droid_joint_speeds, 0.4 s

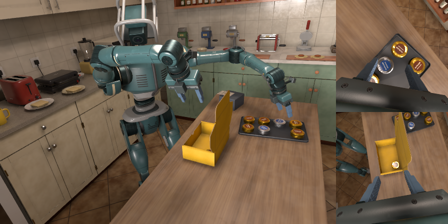R joints 122 10 -121 50 -24 88 -92, 543 -33 1186, -17 43 -89, 83 55 10, 60. L joints 96 58 -105 71 -105 79 -94, 553 504 962, 13 34 -93, 94 -35 0, 70. Torso joints 411. Base. Camera 1159 -435 1512, -80 39 -45, 48 87 -10

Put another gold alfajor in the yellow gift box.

[0.01, 0.01, 0.00, 0.01, 0.00, -0.01, 0.00, 0.45, -0.21, -0.42, 0.07, -1.03, 0.17, -0.19, -0.46, 0.37, 0.000, 0.000, 0.000, 0.000]
